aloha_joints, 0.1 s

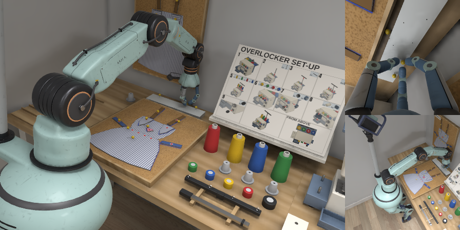R joints 3 55 56 1 58 -2, 649 -40 24, 3 0 -100, 100 -3 3, 15, tips 0 -16 146, 13 8 146, -13 8 146. Torso joints 262. Base. Camera -525 -574 668, 78 40 -49, 50 -86 9
[0.060, 0.968, 0.973, 0.015, 1.020, -0.038, 0.11, 0.000, -0.016, 0.146, 0.013, 0.008, 0.146, -0.013, 0.008, 0.146, 0.262, 0.000, 0.000, 0.000]

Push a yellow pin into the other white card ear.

[0.060, 0.968, 0.977, 0.015, 1.016, -0.038, 0.13, 0.000, -0.016, 0.146, 0.014, 0.009, 0.147, -0.015, 0.008, 0.146, 0.262, 0.000, 0.000, 0.000]
